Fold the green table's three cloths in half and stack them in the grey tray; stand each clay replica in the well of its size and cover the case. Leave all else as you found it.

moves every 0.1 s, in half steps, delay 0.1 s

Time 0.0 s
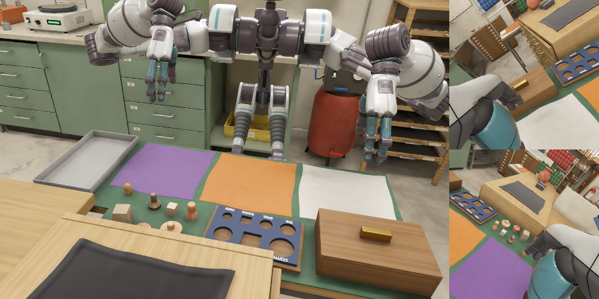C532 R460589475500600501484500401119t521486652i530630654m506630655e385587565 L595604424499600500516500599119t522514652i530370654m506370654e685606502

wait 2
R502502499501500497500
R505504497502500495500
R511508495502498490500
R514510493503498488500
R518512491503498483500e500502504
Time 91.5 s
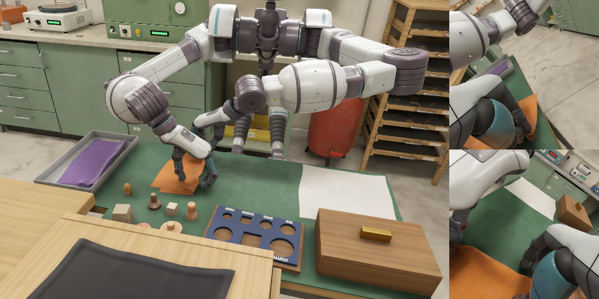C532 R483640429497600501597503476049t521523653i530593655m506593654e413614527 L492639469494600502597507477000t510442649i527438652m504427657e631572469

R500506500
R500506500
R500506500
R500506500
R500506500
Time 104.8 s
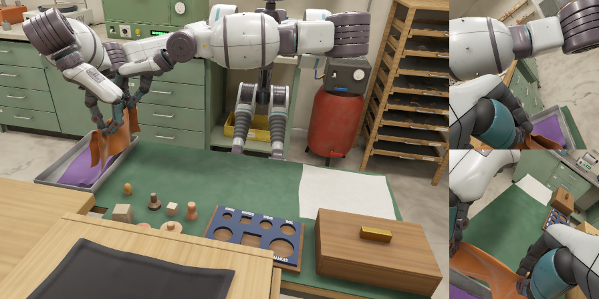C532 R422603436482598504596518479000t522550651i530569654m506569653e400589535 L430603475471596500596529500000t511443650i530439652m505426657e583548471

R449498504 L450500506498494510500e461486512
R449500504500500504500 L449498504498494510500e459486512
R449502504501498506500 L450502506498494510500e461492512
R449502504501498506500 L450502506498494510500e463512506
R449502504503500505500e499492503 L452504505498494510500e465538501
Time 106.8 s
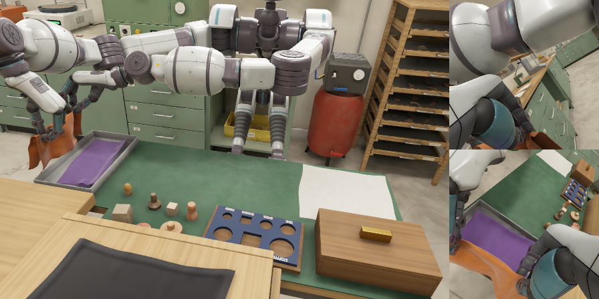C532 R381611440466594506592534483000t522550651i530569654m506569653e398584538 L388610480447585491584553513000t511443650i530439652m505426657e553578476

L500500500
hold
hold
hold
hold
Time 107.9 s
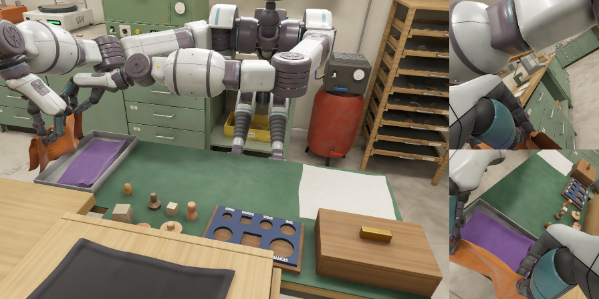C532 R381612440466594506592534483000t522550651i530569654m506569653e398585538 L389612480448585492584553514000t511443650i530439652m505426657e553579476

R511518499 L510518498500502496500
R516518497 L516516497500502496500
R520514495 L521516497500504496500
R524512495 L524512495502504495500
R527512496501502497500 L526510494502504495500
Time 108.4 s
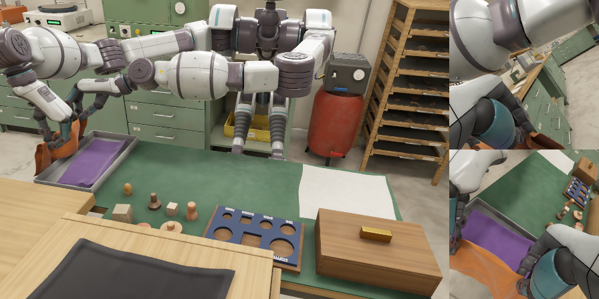C532 R386616439466594506592534483000t522550651i530569654m506569653e397588539 L393617479451587494586550512000t511443650i530439652m505426657e556577475

R527512496 L529510495502504495500e520496491
R527512496 L529512495500504496500e526512490
R525512497499500498500 L525512497502506495500e521510492
R522514496498500496500 L524514495501504493500e517498494
R521516497497502495500 L522514494501504493500e515496495
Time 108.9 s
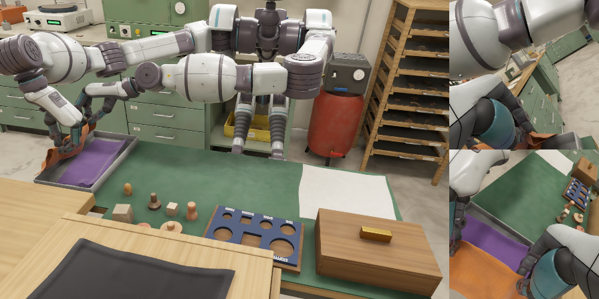C532 R392619439468594507593533482000t522550651i530569654m506569653e398590539 L400619478454589496588546509000t511443650i530439652m505426657e561578473

R521518497 L521518497501506493500e515506495
R519518498500502496500 L522518494501506493500e515514495
R521518497500500496500 L522518496501504493500e515516495
R521518497500500496500 L522518496502504495500e515510495
R521518497498500496500 L521518497500504496500
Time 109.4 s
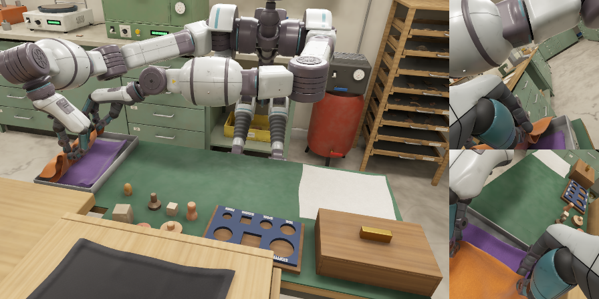C532 R398624438472596506594529481000t522550651i530569654m506569653e398594540 L406624477459591498591541505000t511443650i530439652m505426657e566581471

R519518498498502496500 L521518497499504494500
R519520498498502496500 L521518497500504491500
R518520496500502496500e499506507 L522518494500504491500
R518518496499502494500 L522518494500504491500
R519518498 L522518496501504493500
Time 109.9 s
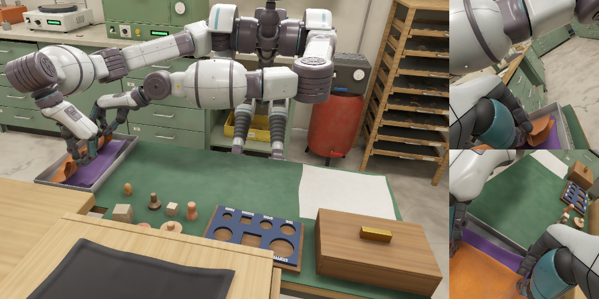C532 R403629437475597506594525479000t522550651i530569654m506569653e397596541 L412629476465594499594535502000t511443650i530439652m505426657e569580470

R519518498498500496500 L519518498501504493500
R519518498498500496500 L518518496500504491500
R517516499497502495500 L516516497500504491500
R513514499 L514514498
R509510500 L512510497500502496500e506514499
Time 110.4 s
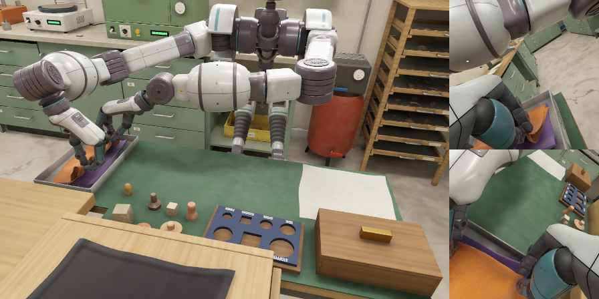C532 R407633436478598505595522477000t522550651i530569654m506569653e397599542 L416633475471596501596529499000t511443650i530439652m505426657e570581470

R508508498501500497500 L508506498e504522500
L505506497e504524500
R502504499 Le500516500
hold
hold
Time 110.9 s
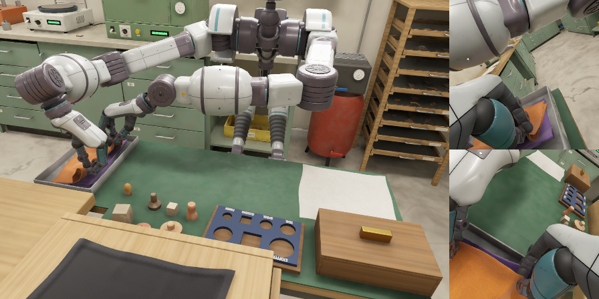C532 R408635436480598505595521478000t522550651i530569654m506569653e398600542 L418635475472596501596528498000t511443650i530439652m505426657e571586470

hold
Rt501509497i499493497m500498499 Lt511493498i499502499m501511495
Rt500499500i499500499m500503500 Lt511504501i499494501m501504496
Rt499489502i500508501m500509501 Lt510517503i500484502m501496497
Rt500486502i500511501m500510501 Lt510521504i500481503m501494498
Rt500488502 Lt508519503i500484502m500492500
Lt502508501i500494501m500496500
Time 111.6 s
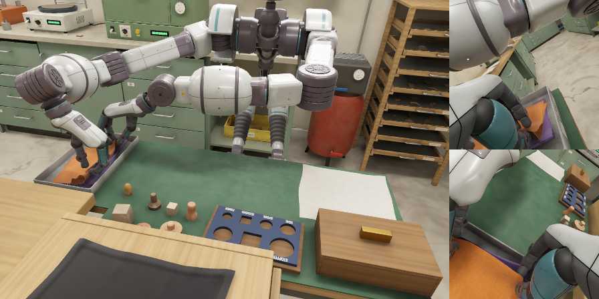C532 R408634436480598505595521478019t522539653i530578654m506579654e398600542 L418635475472596501596528498018t521460653i530422654m506422654e571585470

Lt500502500i500499500m500499500
Lt499499500i500502500
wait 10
R502496499 L503496501
R504492498 L504492500
R506486499 L508486498
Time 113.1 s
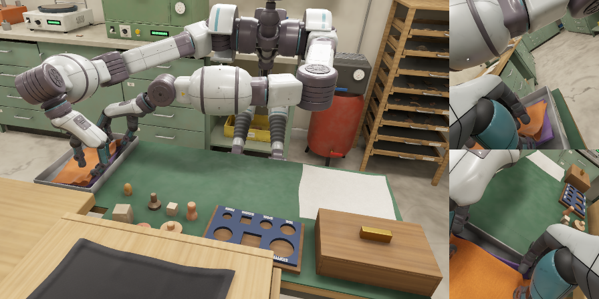C532 R409634436480598505595521478024t522536653i530580655m506580654e398600541 L418634475472596501596528498024t522464653i530420655m506420654e572585470

R511482499t500499500i500501500m500501500 L511482499t500501500i500498500m500499500
R514476498t500496500i500504500m500505500 L513474499499502498500t500505500i500495500m500495500
R518472496499500498500t500494500i500506500m500506500 L517468499t500506500i500494500m500494500
R521466497498500496500 L521464497500504496500m500496500
R521464497498500496500i500502500 L522466496502504495500
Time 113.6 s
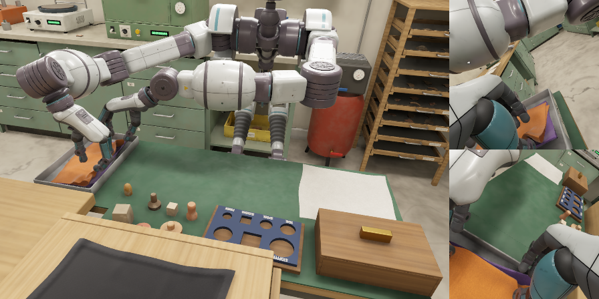C532 R412629435480598505595520477034t521531654i530585655m506585654e398598540 L421628474473596501596527497034t521469653i530415655m506414654e575582469

R521464497497500495500 L521466497502504495500
R522466499499502494500 L521466497499506494500
R523470498499500494500 L521468497499506494500e510474498
R523472498500500496500t500499500i500501500m500501500 L522470496499506494500t500501500i500499500m500499500
R525474497500500496500t500496500i500504500m500504500 L527474496499504494500t500504500i500496500m500496500
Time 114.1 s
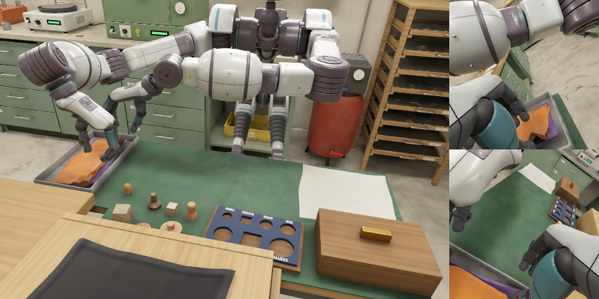C532 R418620435485599503596516477036t521530653i530586655m506586654e399597538 L427620474478597501597522492036t521470653i530414655m506414654e578576468

R529474495500500496500e504492494 L529476495500504496500
R531478494498500496500e502490495 L529476495500502496500
R531480494498500496500 L529478495501502493500
R531482494500500496500 L531480494
R532482494500500496500 L532482494499502494500
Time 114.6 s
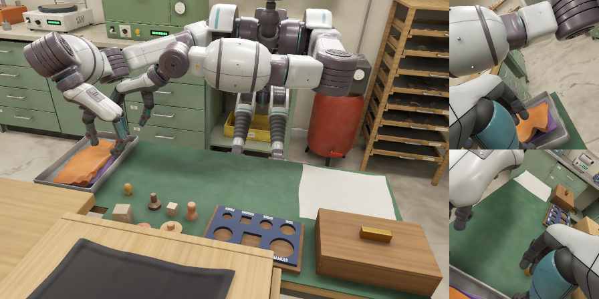C532 R425614433488599503597512477044t521526653i530590655m505590654e400595536 L435614473483598502598518489044t521474653i530410655m506410654e583573467

R535484495498500496500 L536484492499502494500
R535484495498500496500 L535482495499502494500e523480498
R536486496 L537486494499502494500e525484497
R535488495498500496500 L535486495500502496500e523482498
R532492494 L531492494502502495500e523494498
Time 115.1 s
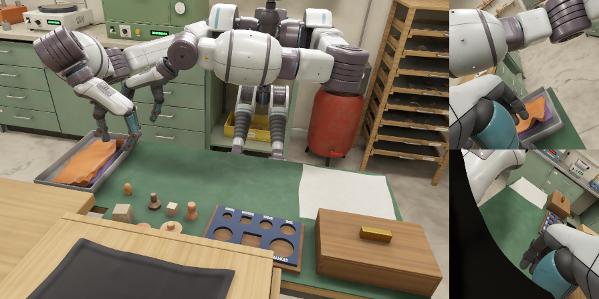C532 R435610432491600502597509477044t521526653i530590655m505590654e402595533 L444610471487599501598513488044t521474653i530410655m506410654e590569466

R526492494500500496500 L526492494e517492499
R519498498 L517498499e513500499
R510498498 L510498498499500498500
L504500500
hold
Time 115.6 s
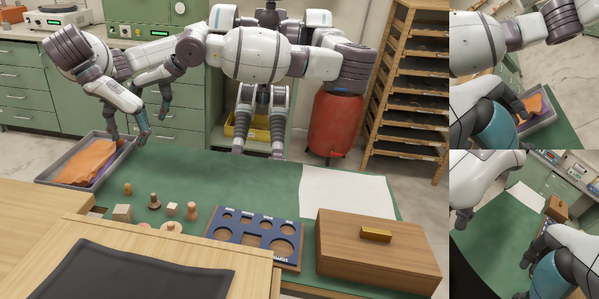C532 R440609431493600502597507477044t521526653i530590655m505590654e403595532 L449608470489599501599511487044t521474653i530410655m506410654e593568466

R500500500
hold
Lt500497500i500503500m500502500
L496500500t500493500i500506500m500505500
L489502501t500490500i500509500m500508500
L478504501499502498500t500489500i500510500m500510500
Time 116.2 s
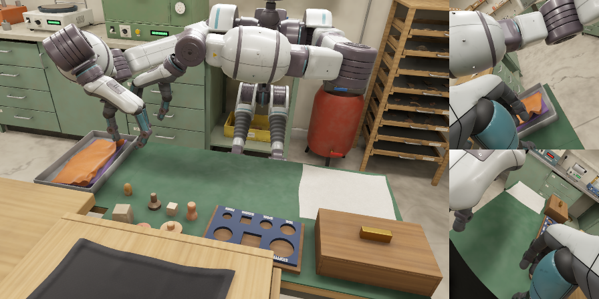C532 R440608431493600502597507477044t521526653i530590655m505590654e403595532 L448608470490599501599511487032t521468653i530416655m506415655e592568466

L468506502t500491500i500506500m500511500
L457508503499502498500t500497500i500506500m500505500
L453512502499502498500t500501500i500502500m500501500
L450516506499504498500t500496499i500505499m500501500e447504509
L452518505499502498500t500499500i500502500m500502500e450502510
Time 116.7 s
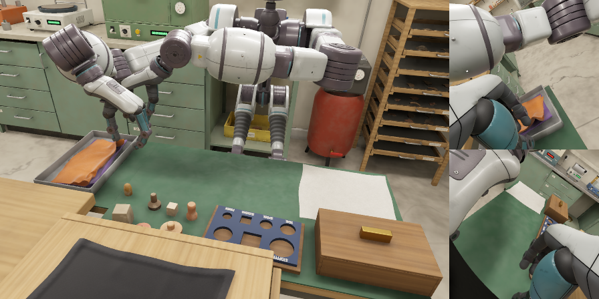C532 R440609431493600502597507477044t521526653i530590655m505590654e403595532 L438611471492600502598509484016t522460653i530425655m506424655e580569468

L453520502499502498500t500497499i500503499e448504511
L455522503499502498500t501492498i500506498m500503499
L457524503499502498500t500499500i500499500m500501500
L459524502499502498500
L461524501499504498500t499504501m500499500
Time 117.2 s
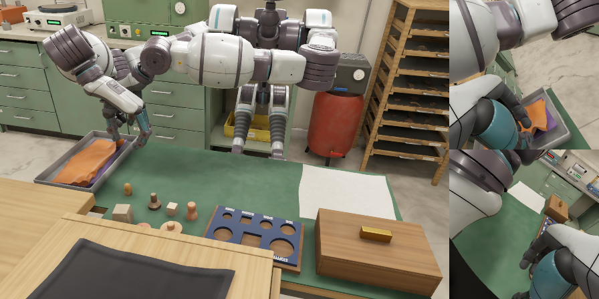C532 R440609431493600502597507477044t521526653i530590655m505590654e403595532 L427617471494600502598506483009t522456653i530427654m506426654e567572471

L461526503499504498500
L461528503e458508515
L461530503497500499500
L463534502
L467540500
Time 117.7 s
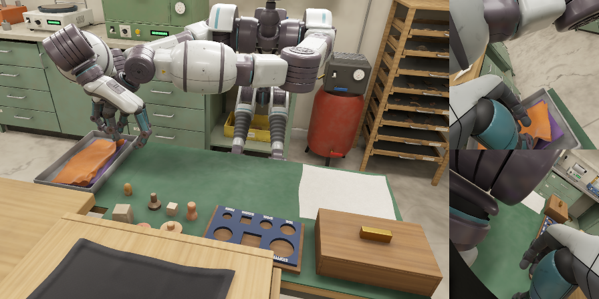C532 R440608431493600502597507477044t521526653i530590655m505590654e403595532 L418623472495600501598505481012t521458653i530426654m506426654e558574474

R500500500 L475540499
L486540502
L494538505
L499532507
L501522506
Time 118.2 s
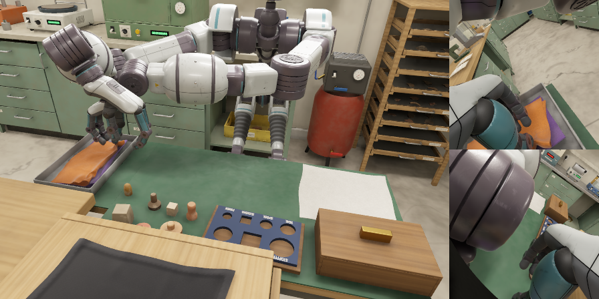C532 R440608431493600502597507477044t521526653i530590655m505590654e403595532 L413634473495600501598505481012t521458653i530426654m506426654e552582477

L503516505e504502498
Le504496498
hold
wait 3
L501502502
L500506504
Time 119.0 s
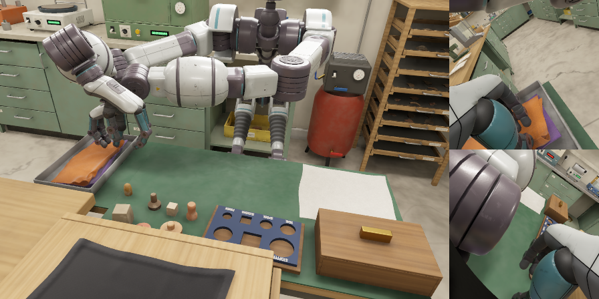C532 R440608431493600502597507477044t521526653i530590655m505590654e403595532 L413636474495600501598505481012t521458653i530426654m506426654e553582476

L501508506
L499510507
L502510508
L501508511
L502506510
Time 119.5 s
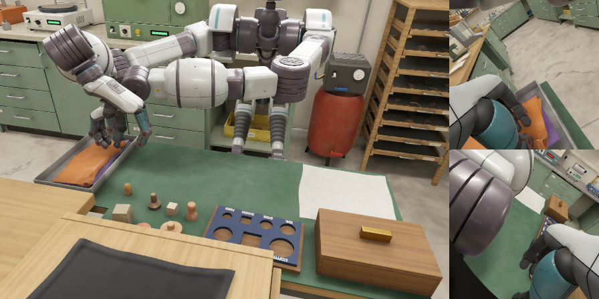C532 R440608431493600502597507477044t521526653i530590655m505590654e403595532 L413638475495600501598505481012t521458653i530426654m506426654e553583476

L502504508t500500501
L502504510
L501502513503502501500
L501502513t501500500
L501500513500500500500
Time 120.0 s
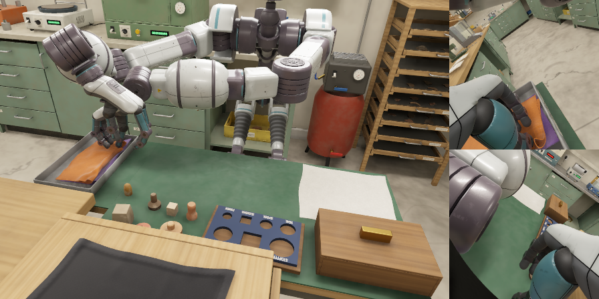C532 R440608431493600502597507477044t521526653i530590655m505590654e403595532 L414639478495600502598505480012t521458654i530426654m506426654e554584476

L501500513
L503500512t501501500
L502502508
L501500506
hold
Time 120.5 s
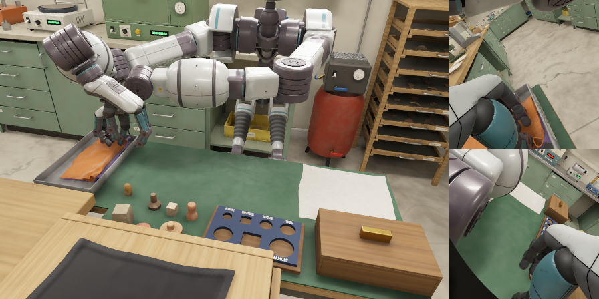C532 R440608431493600502597507477044t521526653i530590655m505590654e403595532 L414639481495600501598505481012t521458653i530426654m506426654e555583476

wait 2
Lt502500500
L499502498
L500502496
L499500494
L498500492
